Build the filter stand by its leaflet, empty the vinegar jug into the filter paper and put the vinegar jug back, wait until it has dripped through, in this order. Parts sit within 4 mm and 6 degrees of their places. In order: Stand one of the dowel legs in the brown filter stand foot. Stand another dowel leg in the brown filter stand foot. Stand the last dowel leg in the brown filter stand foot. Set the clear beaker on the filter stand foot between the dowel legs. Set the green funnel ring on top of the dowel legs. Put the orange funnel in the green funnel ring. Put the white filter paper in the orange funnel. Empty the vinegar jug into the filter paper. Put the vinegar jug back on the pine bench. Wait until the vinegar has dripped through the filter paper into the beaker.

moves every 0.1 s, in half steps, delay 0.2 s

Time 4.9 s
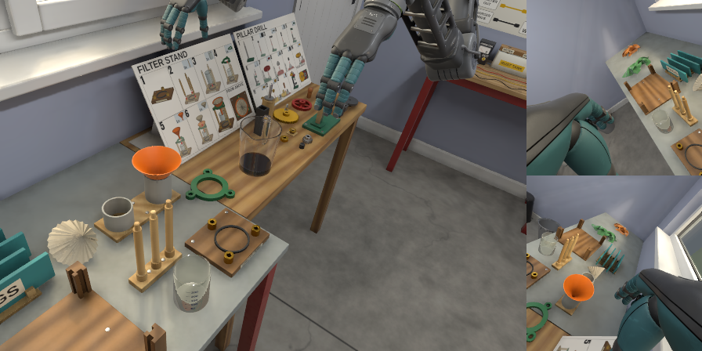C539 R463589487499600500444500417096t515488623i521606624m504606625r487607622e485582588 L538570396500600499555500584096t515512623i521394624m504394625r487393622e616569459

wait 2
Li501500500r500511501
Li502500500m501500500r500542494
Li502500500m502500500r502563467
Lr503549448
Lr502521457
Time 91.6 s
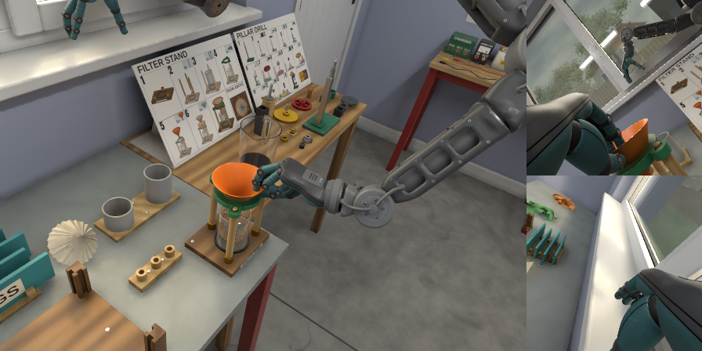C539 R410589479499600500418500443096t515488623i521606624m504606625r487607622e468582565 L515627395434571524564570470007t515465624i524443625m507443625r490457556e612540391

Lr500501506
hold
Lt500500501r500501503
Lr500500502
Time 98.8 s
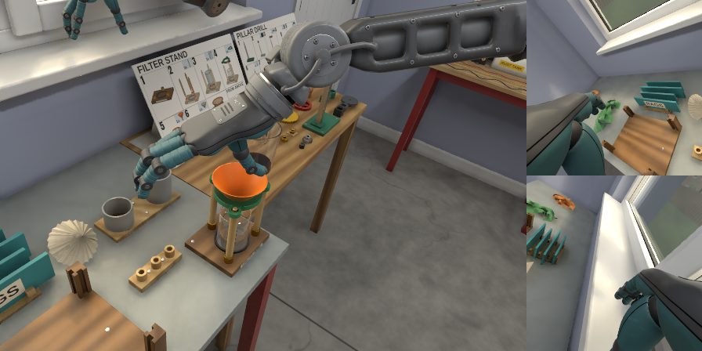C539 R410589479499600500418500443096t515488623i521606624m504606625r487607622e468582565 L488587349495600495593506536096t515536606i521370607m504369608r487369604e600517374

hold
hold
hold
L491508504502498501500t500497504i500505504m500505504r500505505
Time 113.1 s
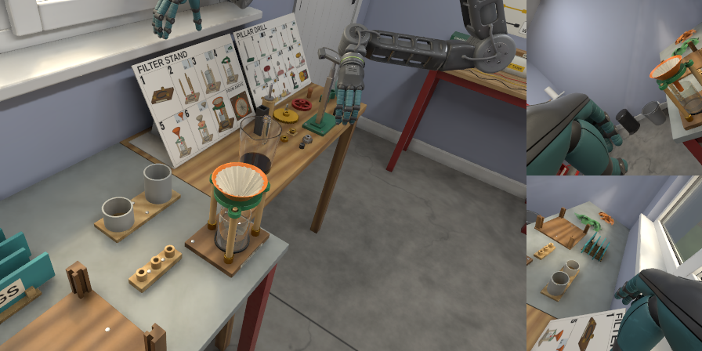C539 R456589501499600500435500424096t515488623i521606624m504606625r487607622e490582599 L563616458501591460519540590021t515471625i521436626m504436625r488435622e657572493

L478528506519514523500t500533496i500466495m500467497r500467497
L476530508522516526500t500530491i500466486m500462487r500463487
L475530507522516529500t500524487
L476530505521516528500t498515490
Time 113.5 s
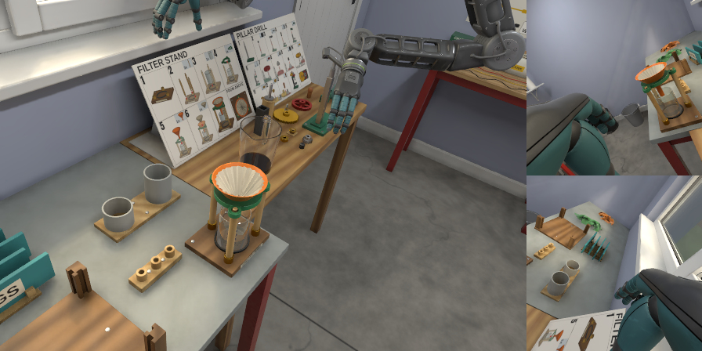C539 R456589501499600500435500424096t515488623i521606624m504606625r487607622e490582599 L558622460485595472521531593096t515511623i522394623m504396625r487395620e660569490

L475532507521516528500t499507495
L475532507521516528500t500502498e510482474
L476532505524516527500
L475532504524516527500
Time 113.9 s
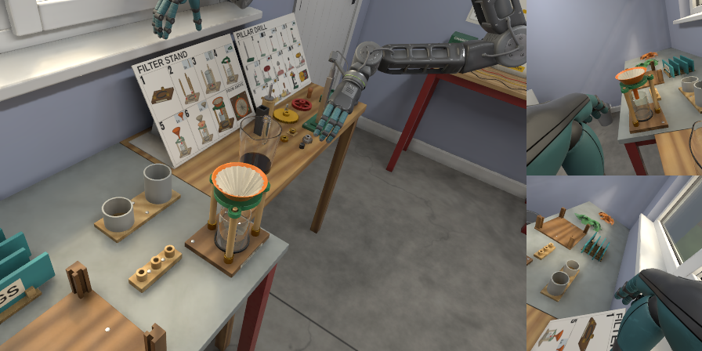C539 R456589501499600500435500424096t515488623i521606624m504606625r487607622e490582599 L552628462464593490527521594096t514530613i522377613m504376614r487375610e664565486

L473532505521516528500
L473532508521516528500
L473532505521514528500
L473532505521514528500
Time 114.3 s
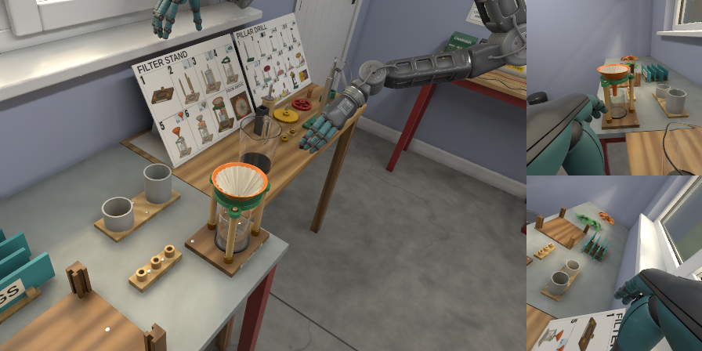C539 R456589501499600500435500424096t515488623i521606624m504606625r487607622e490582599 L546635464447584510535512593096t515530612i522377613m504375614r487375610e664563482

L472534507522516529500
L472534507522516529500
L473534505521516528500
L473536508522516526500
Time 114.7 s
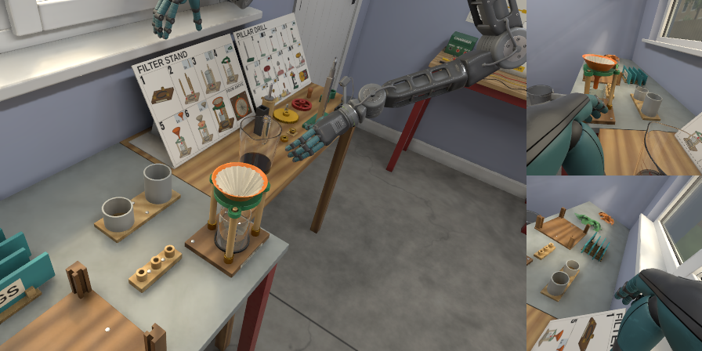C539 R456589501499600500435500424096t515488623i521606624m504606625r487607622e490582599 L540641466433569529544505590096t515530612i522377613m504375614r487375610e662567486

L473536508522516526500
L472534507521516528500
L471534508521516528500e426542521
L471536508521516528500
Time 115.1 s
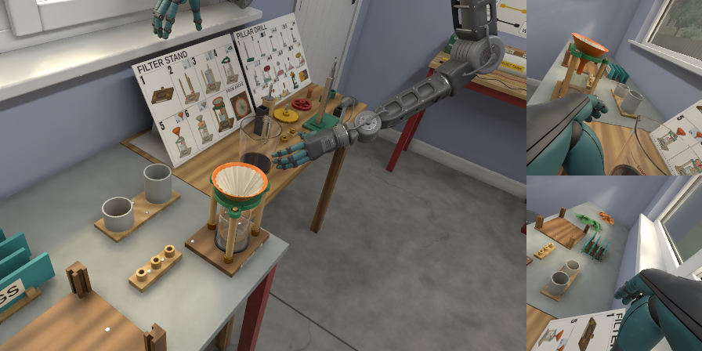C539 R456589501499600500435500424096t515488623i521606624m504606625r487607622e490582599 L534648469426549547554500584096t515530612i522377613m504375614r487375610e652576495

L471534508521514525500
L473530505518514522500
L482522505513510518500
L489514503509506511500
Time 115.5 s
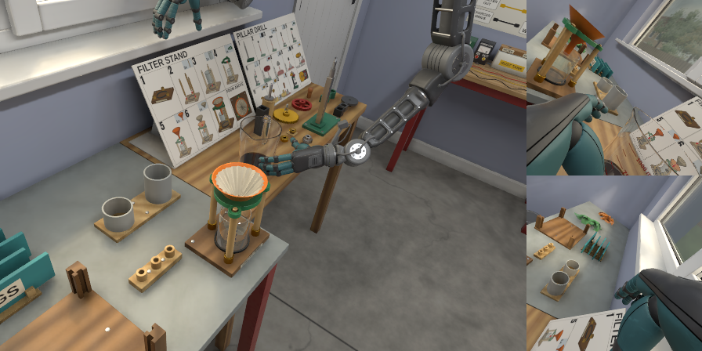C539 R456589501499600500435500424096t515488623i521606624m504606625r487607622e490582599 L528655471425526561563499578096t515530612i522377613m504375614r487375610e636583497

L497508503
L499502501500502500500
hold
hold
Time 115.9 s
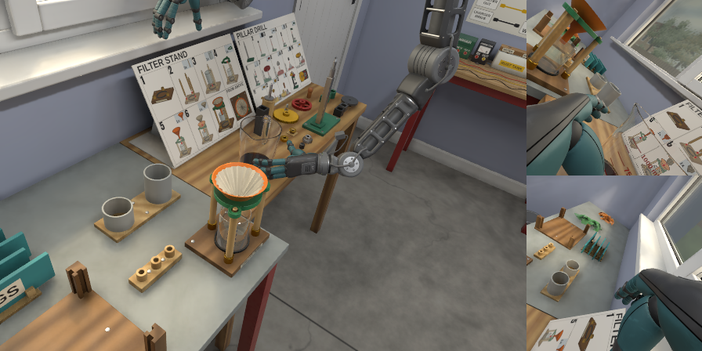C539 R456589501499600500435500424096t515488623i521606624m504606625r487607622e490582599 L526657472426517565566499575096t515530612i522377613m504375614r487375610e625586495

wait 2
L493504507500502500500
L482506516500504500500t500497502i499505504m500506504r500505504
L470504527500504500500
L466502531t500497502r500505504
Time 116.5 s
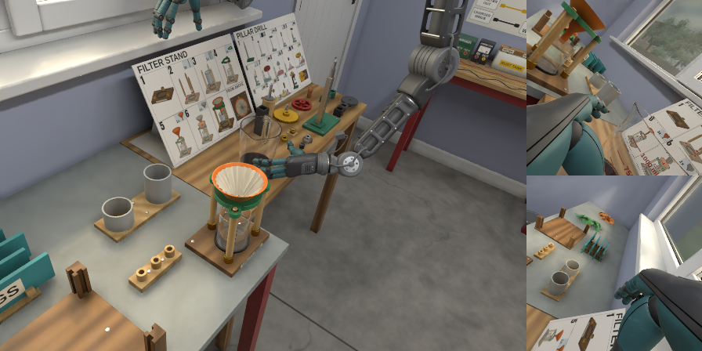C539 R456589501499600500435500424096t515488623i521606624m504606625r487607622e490582599 L525657472427517566567499575096t515530612i522377613m504375614r487375610e625586494

L470500529500502500500i500502501
L478500521t500498501
L488500510t500498501
Lt500499500i500502501m500501500r500505503
